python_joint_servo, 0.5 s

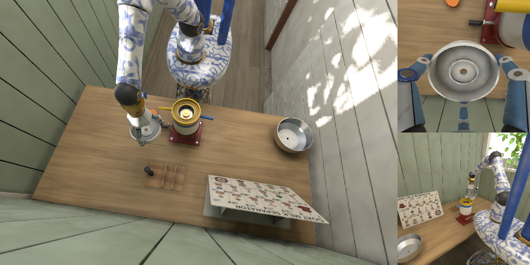R joints 29 33 21 100 -15 49 -66, 520 -111 226, 0 0 -100, 43 90 0, 121, tips 0 -70 148, 59 34 148, -59 34 148. Torso joints 575. Base. Camera 800 120 942, -39 -1 -92, -16 98 6
arm.servo_j([0.512, 0.570, 0.364, 1.753, -0.258, 0.861, -1.159])
arm.gripper.move(0.121)
arm.move_thumb(0.000, -0.070, 0.148)
arm.move_index(0.059, 0.034, 0.148)
arm.move_middle(-0.059, 0.034, 0.148)
torso.move(0.575)
base.move(0.000, 0.000, 0.000)

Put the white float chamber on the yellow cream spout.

arm.servo_j([0.474, 0.306, 0.441, 1.915, -0.156, 0.958, -1.089])
arm.gripper.move(0.106)
arm.move_thumb(0.000, -0.053, 0.150)
arm.move_index(0.036, 0.020, 0.150)
arm.move_middle(-0.035, 0.021, 0.149)
